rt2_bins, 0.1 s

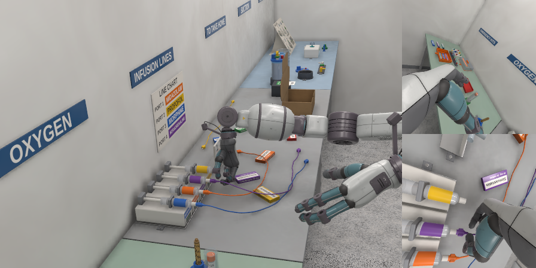R 940 -333 79, 25 81 -53, -42 -40 -81, 6, tips 24 40 133, 26 77 135, 9 54 93. L 638 268 380, 75 -49 -44, -46 -87 18, 119, tips 21 13 152, 30 -130 154, 6 -130 154. Base. Camera 734 1191 907, 16 -91 -38, -99 -14 -7

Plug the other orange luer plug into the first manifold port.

0 122 122 134 128 128 128 242 128 128 128 128 128 128 128 128 128 128 128 128 128 128 128 0 128 128 128 128 128 128 128 128 128 128 128 128
